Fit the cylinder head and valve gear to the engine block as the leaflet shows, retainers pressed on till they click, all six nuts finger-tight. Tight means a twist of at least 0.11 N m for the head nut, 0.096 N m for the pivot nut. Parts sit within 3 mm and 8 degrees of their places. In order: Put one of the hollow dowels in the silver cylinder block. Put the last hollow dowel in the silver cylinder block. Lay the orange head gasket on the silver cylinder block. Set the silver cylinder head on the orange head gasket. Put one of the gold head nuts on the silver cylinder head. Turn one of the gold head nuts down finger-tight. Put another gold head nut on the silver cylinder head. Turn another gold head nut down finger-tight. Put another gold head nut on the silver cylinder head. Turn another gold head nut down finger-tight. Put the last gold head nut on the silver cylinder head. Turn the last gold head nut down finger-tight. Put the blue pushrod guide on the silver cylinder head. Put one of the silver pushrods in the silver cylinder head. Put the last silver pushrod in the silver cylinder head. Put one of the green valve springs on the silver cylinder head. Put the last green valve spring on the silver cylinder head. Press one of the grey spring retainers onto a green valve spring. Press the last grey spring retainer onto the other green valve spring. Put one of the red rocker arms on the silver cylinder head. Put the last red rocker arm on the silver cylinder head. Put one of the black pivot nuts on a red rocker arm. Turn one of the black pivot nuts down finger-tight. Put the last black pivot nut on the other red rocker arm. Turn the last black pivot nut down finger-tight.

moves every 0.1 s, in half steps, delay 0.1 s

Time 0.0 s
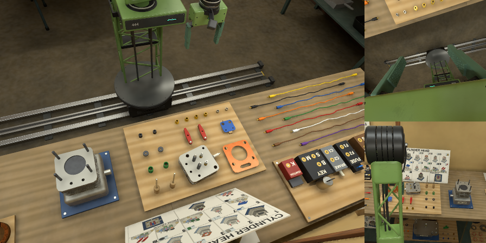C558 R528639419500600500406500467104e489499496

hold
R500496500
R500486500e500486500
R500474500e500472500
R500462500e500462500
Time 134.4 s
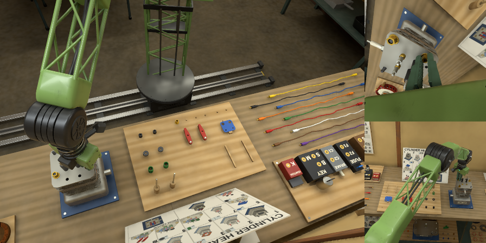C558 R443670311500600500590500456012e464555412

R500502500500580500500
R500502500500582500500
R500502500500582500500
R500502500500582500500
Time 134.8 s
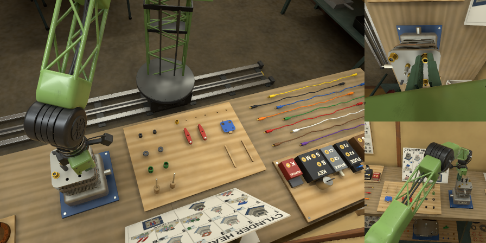C558 R443670311500600500549500413012e464555412

R500502500500582500500
R500502500500582500500
R500502500500582500500
R500502500500582500500
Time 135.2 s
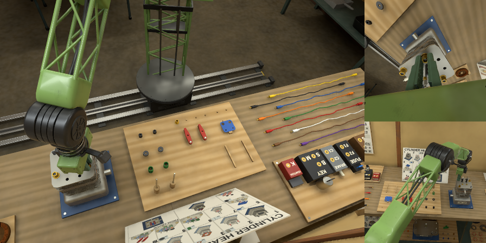C558 R443670311500600500481500402012e464555412

R500500500500582500500
R500500500500582500500
R500500500500580500500
R500500500500580500500
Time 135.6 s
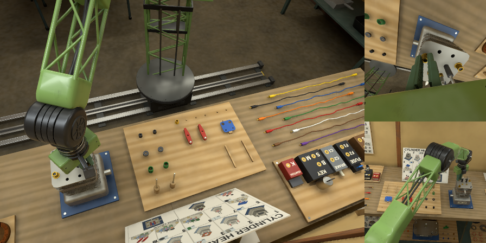C558 R443670311500600500433500426012e464555412

R500500500500582500500
R500500500500582500500
R500500500500582500500
R500500500500582500500
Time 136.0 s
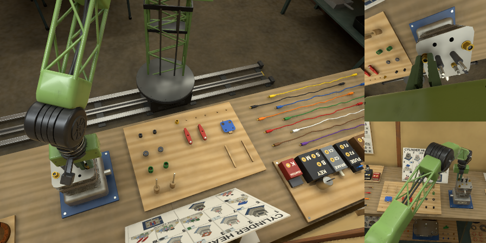C558 R443670310500600500402500479012e464555412

R500500500500582500500
R500500500500582500500
R500500500500582500500
R500500500500582500500
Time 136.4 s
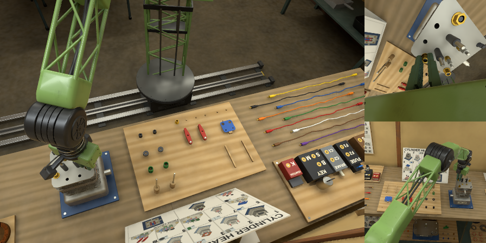C558 R443670310500600500408500540012e464555412

R500500500500580500500
R500500500500580500500
R500500500500582500500
R500500500500582500500
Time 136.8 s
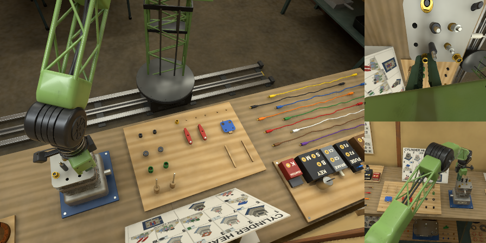C558 R443670311500600500455500589012e464555412

R500500500500582500500
R500500500500582500500
R500500500500582500500
R500500500500582500500
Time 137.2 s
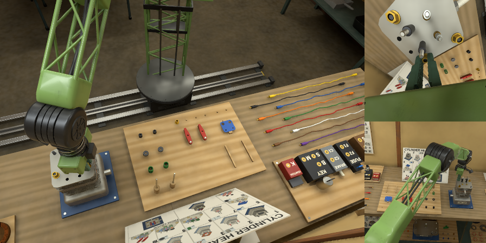C558 R443670311500600500508500600012e464555412

R500500500500582500500
R500500500500582500500
R500500500500582500500
R500500500500582500500
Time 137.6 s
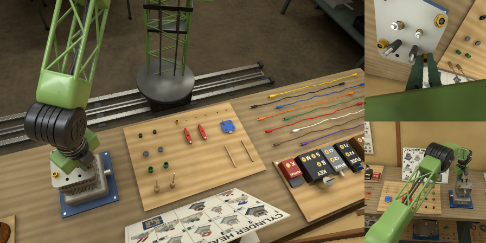C558 R443670311500600500571500571012e464555412

R500500500500582500500
R500500500500580500500
R500500500500580500500
R500500500500572500500
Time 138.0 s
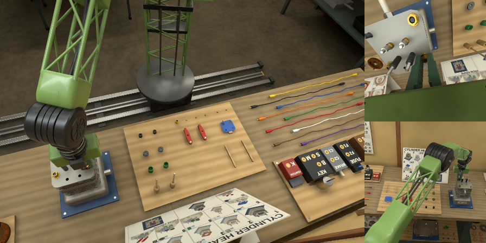C558 R443670311500600500597500525012e464555412

R500500500500542500500
hold
hold
R500500500500500500514
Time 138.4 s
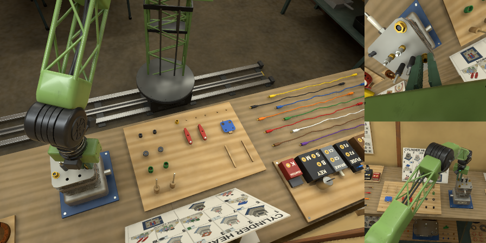C558 R443670311500600500600500498012e464555412

R500500500500500500505
hold
hold
hold
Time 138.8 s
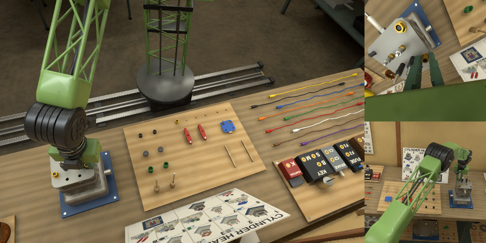C558 R443670311500600500600500498017e464555412

R500500500500476500500
R500500500500442500500
R500500500500422500500
R500500500500418500500
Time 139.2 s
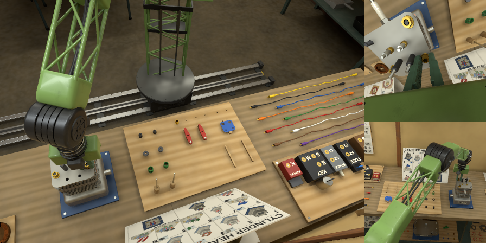C558 R443670311500600500596500527017e464555412

R500498500500418500500
R500498500500418500500
R500500500500418500500
R500502500500418500500
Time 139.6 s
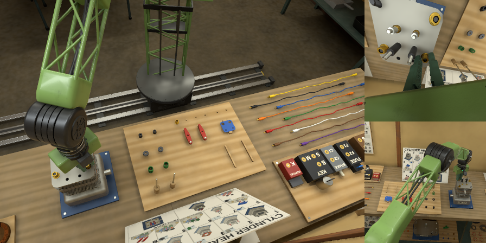C558 R443670311500600500563500578017e464555412

R500500500500418500500
R500500500500418500500
R500500500500418500500
R500500500500418500500
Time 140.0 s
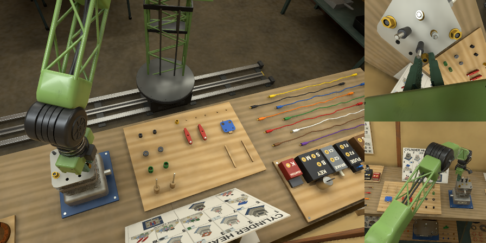C558 R443670311500600500505500600017e464555412

R500500500500420500500
R500500500500420500500
R500500500500418500500
R500500500500418500500
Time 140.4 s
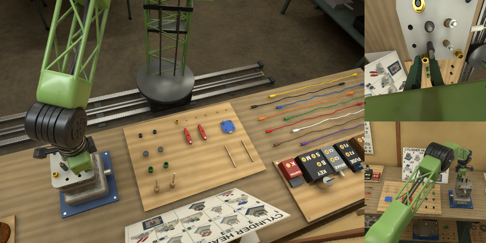C558 R443670311500600500446500584017e464555412

R500498500500418500500
R500500500500418500500
R500500500500418500500
R500500500500418500500
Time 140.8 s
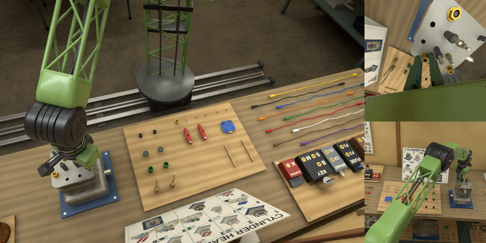C558 R443670311500600500407500537017e464555412

R500500500500418500500
R498500501500418500500
R500500500500418500500
R500500500500418500500
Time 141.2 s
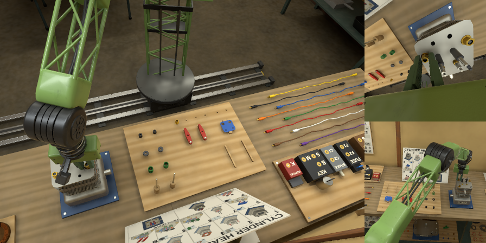C558 R443670311500600500403500475017e464555412

R500500500501418502500
R500500500501418502500
R500500500500420500500
R500500500500420500500
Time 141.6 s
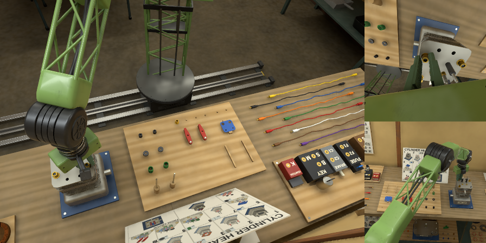C558 R443670311500600500436500423017e464555412

R500500500500418500500
R500500500500418500500
R500500500500418500500
R500500500500418500500
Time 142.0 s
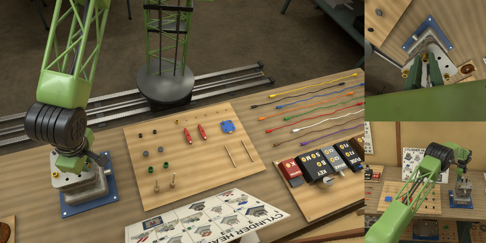C558 R443670311500600500492500400017e464555412

R500500500500418500500
R500500500500426500500
R500500500500456500500
hold
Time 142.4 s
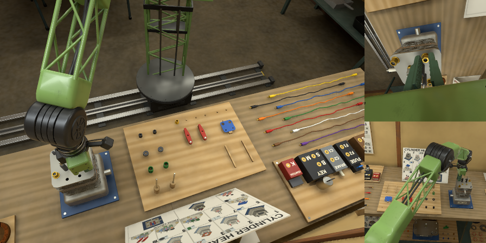C558 R443670311500600500548500412017e464555412

hold
R500500500500500500483
hold
hold
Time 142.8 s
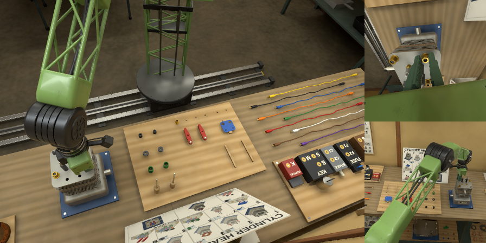C558 R443670311500600500549500413014e464555412

hold
hold
R500500500500522500500
R500500500500556500500
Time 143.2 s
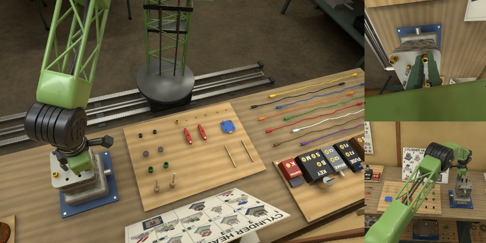C558 R443670311500600500547500412012e464555412

R500500500500576500500
R500500500500582500500
R500500500500582500500
R500500500500582500500
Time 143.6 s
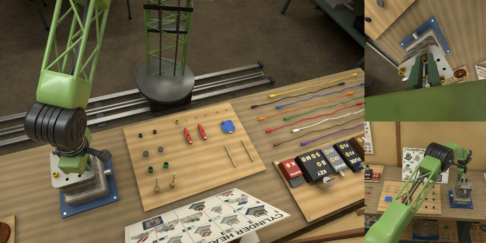C558 R443670311500600500485500401012e464555412

R500500500500582500500
R500500500500582500500
R500500500500582500500
R500500500500582500500
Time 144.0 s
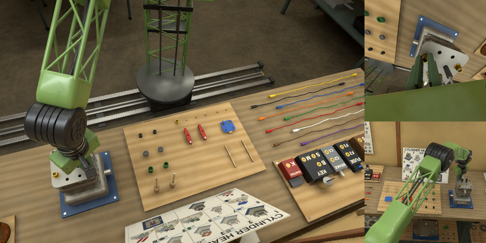C558 R443670311500600500436500424012e464556412

R500500500500582500500
R500500500500582500500
R500500500500582500500
R500500500500582500500
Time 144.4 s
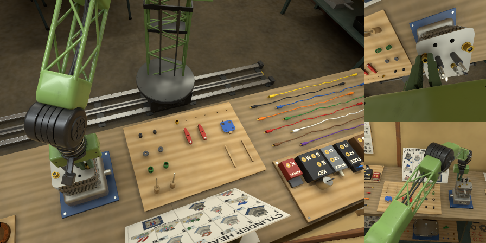C558 R443670310500600500403500476012e464556412

R500500500500582500500
R500500500500580500500
R500500500500580500500
R500500500500582500500
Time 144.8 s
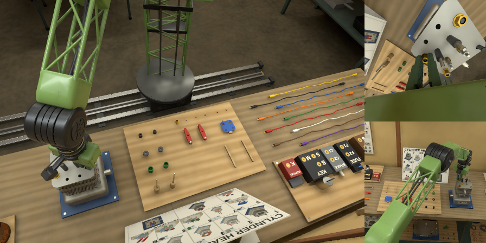C558 R443670310500600500407500536012e464556412

R500500500500582500500
R500500500500582500500
R500500500500582500500
R500500500500582500500
